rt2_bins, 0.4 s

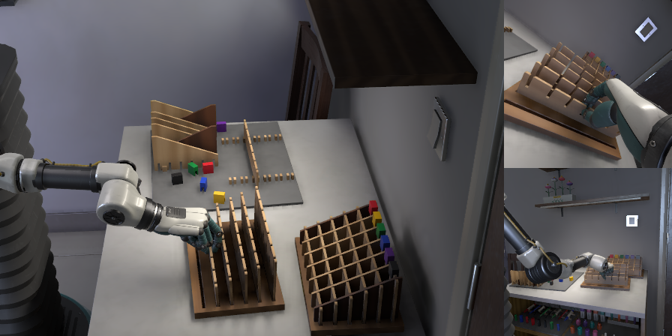R 597 -389 63, 41 2 -91, 91 1 42, 0, tips 15 42 123, 24 55 125, 10 56 126, -10 42 56, -22 42 51. Base. Camera 625 -1695 1067, 4 85 -53, 100 -6 -1

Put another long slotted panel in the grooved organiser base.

0 127 128 134 128 128 128 255 128 115 134 130 137 132 131 139 135 128 128 128 128 128 128 128 128 128
